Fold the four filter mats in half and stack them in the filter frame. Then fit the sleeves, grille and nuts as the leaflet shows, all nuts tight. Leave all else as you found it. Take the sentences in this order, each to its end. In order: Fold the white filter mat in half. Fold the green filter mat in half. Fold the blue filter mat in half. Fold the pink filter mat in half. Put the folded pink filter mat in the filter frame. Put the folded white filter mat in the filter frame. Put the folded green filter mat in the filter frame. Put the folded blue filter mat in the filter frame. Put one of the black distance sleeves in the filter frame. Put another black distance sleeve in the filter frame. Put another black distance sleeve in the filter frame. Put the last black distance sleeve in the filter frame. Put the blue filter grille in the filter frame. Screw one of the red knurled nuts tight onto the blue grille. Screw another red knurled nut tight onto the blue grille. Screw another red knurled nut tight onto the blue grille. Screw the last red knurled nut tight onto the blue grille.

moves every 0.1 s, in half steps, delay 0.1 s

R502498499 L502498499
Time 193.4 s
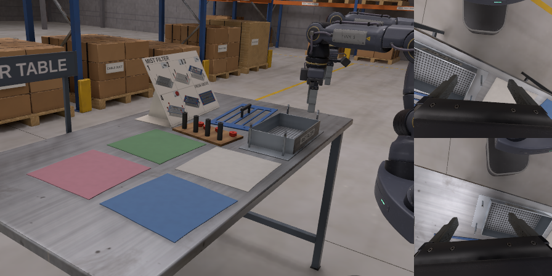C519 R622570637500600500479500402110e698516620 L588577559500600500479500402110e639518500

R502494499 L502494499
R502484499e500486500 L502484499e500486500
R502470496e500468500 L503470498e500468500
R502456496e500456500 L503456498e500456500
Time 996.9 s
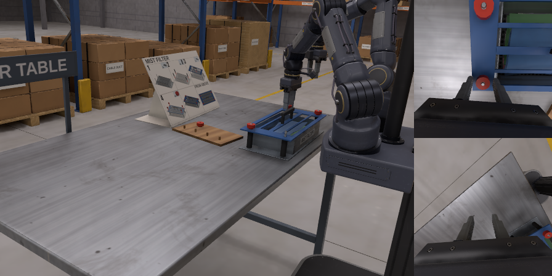C519 R627578708500600500540500408039e673486654 L591603656500600501449501414043e602501590

hold
hold
L500500497
hold
hold
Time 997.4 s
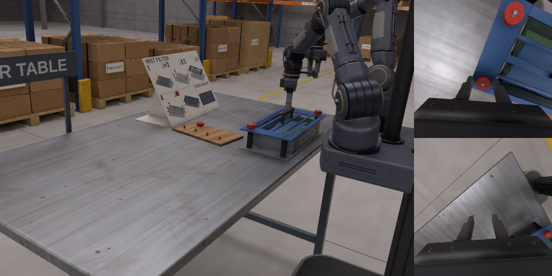C519 R627578708500600500540500408039e673486654 L591603656500600500473501404043e604501591

L500498497
hold
L500498497500500500460
L500498497500500500460
L500498497501500502460
hold
L500498497500500500468
hold
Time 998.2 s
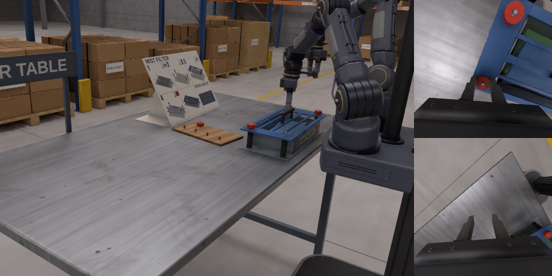C519 R627578708500600500540500408039e673486654 L591603656500600501473501404029e605501591

hold
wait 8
L500498497500502500500
L500498497500510500500
L500498497500520500500
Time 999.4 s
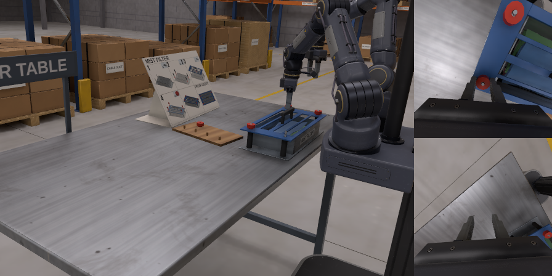C519 R627578708500600500540500408039e673486654 L591603656500600500473500404029e604501591

L502498496501526502500
L502498496501526502500
L500498497500520500500
L500498497500514500500
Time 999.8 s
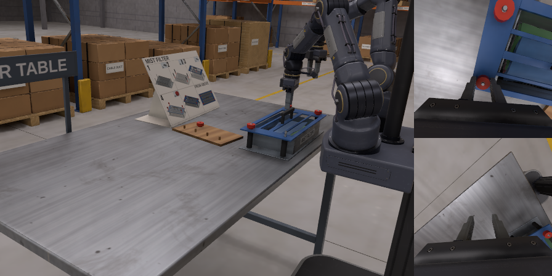C519 R627578708500600500540500408039e673486654 L591603656500600501459501409029e603501591

L500498497500510500500
L502498499500508500500
L500498497500510500500
L500498497500516500500
